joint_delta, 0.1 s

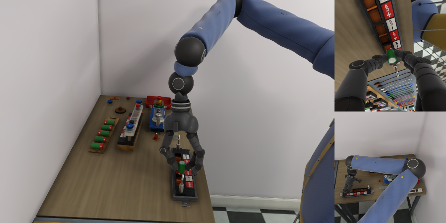R joints 107 22 -108 123 -58 16 6, 528 70 74, -20 20 -96, -98 -14 17, 30, tips 0 -18 177, 15 19 179, -15 50 178. Torso joints 591. Base. Camera 265 726 611, 40 -80 -45, -87 -48 8

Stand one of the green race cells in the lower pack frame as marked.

R498503500504503490501485t500506498i500490497m500500500 B500500500
